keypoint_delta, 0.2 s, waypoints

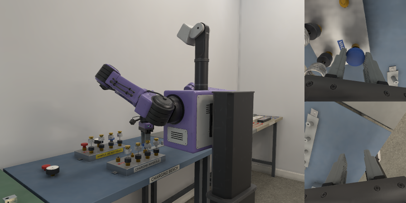R 257 223 1501, 0 100 0, 100 0 -9, 38. L -37 318 1256, 0 100 0, -43 -1 90, 38. Base. Camera 405, 0 6 100, 100 0 0

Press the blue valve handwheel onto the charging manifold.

R499500501501501499501501499 L499510500505500490496500508 B500500500
